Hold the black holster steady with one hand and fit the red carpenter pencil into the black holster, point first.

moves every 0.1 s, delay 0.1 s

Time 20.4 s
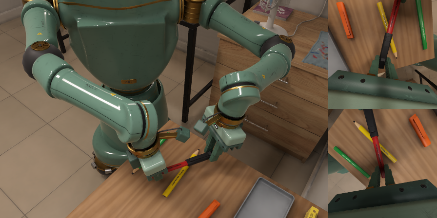C545 R498652344518598507537500407013e432597385 L532653357484598494463500593018e583612419

R513499506
R514498507
R511498505
R508499504
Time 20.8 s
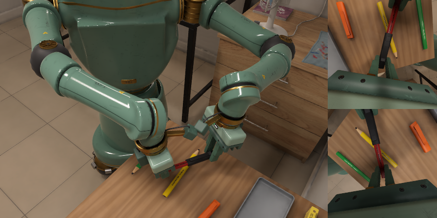C545 R503651346518598508537501407013e436597387 L532653357484599494463500593018e583612419

hold
hold
L496499500500500501500
hold
R504499503500500499519
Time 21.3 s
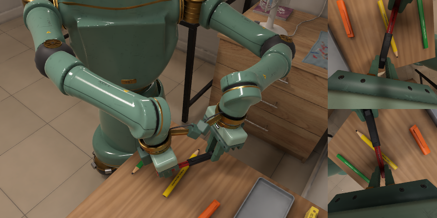C545 R504651346517598507537500407013e438597388 L533653357484599494463500593018e583612419

hold
hold
R499499501500500500500
R499498501
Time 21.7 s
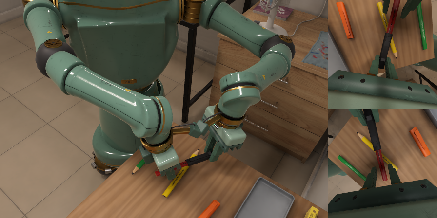C545 R505651347518598507537500407032e438597388 L532653357484598494463500593018e583612419

R497493500
R494486498 L500499500
R487475495 L500500494500496500500
R481467493 L500502488500491500500
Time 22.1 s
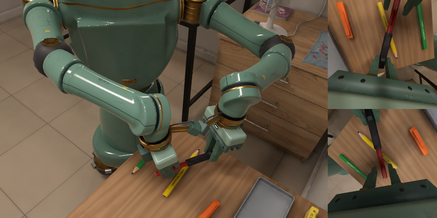C545 R504647346518598507537500407032e436594387 L532653357484598494462500593018e583612418

R480470493 L500505482500486500500
R484479494 L500509479500484500500
R491489497 L500514482499487500500
L500518488499491500500
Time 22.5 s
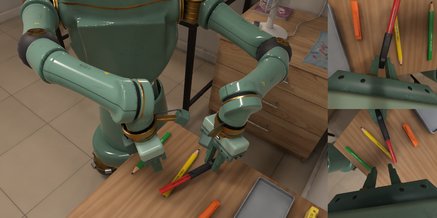C545 R496637343518598507537500407032e431588386 L532657349485599491445499583018e578613415

L500517495499495500500
L501513499
L500508501
L500504501
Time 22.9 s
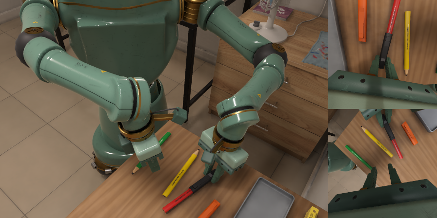C545 R496636343518598507537500407032e431588386 L532663347486598490440500580018e578616415

hold
hold
L500501501500500500520
hold
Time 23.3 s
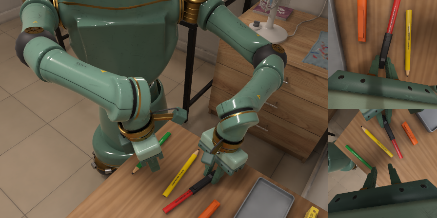C545 R496636343518598507537500407032e431588386 L532664347486598489440500580018e578616415

hold
L499501501
L499500501
L499493501
L499484502
L499468506
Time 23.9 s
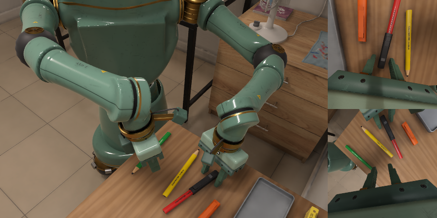C545 R496636343518598507537500407032e431588386 L532663347486598490440500580038e578616415

L499457509
L499460510
L499470509
L500484505
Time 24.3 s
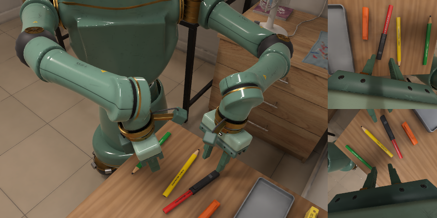C545 R496636343518598507537500407032e431588386 L531648350486598489440500580038e580608415

hold
L499499501
hold
hold
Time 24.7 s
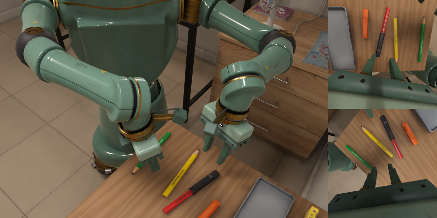C545 R496636343518598507537500407032e431588386 L531644351486598489440500580038e580605415

L500499500
hold
hold
L500499501
hold
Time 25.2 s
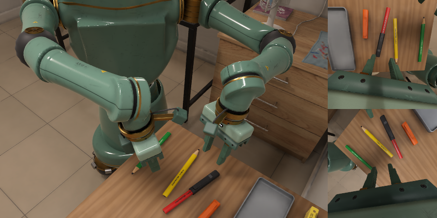C545 R496636343518598507537500407032e431588386 L531644350486598489440500580038e580605415

hold
hold
hold
hold
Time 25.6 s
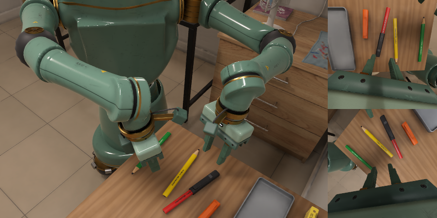C545 R496636343518598507537500407032e431588386 L531644351486598489440500580038e580605415

hold
hold
hold
hold
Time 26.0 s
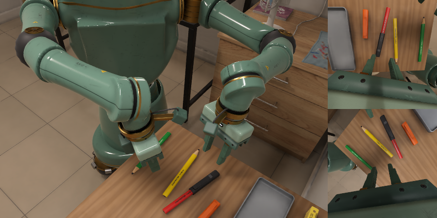C545 R496636343518598507537500407032e431588386 L531644351486598489440500580038e580605415

done
